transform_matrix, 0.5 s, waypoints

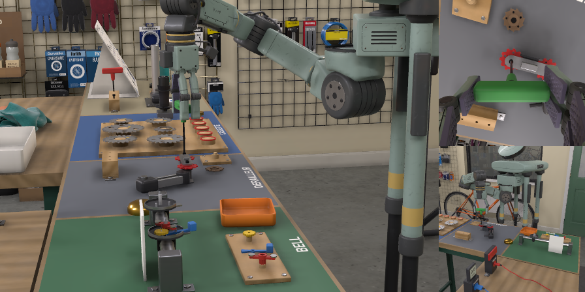R 608 75 151, 0 0 -100, -51 86 0, 73. Base. Camera 309 1680 452, 13 -96 -23, -99 -13 -1
matrix: -0.859 -0.512 -0.002 0.608 -0.512 0.859 -0.002 0.075 0.003 -0.001 -1.000 0.151; gripper: 0.073
base: 0.000 0.000 0.000

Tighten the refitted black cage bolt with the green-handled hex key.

matrix: -0.780 0.625 0.001 0.608 0.625 0.780 0.001 0.073 0.000 0.002 -1.000 0.149; gripper: 0.064
base: -0.001 0.000 0.000
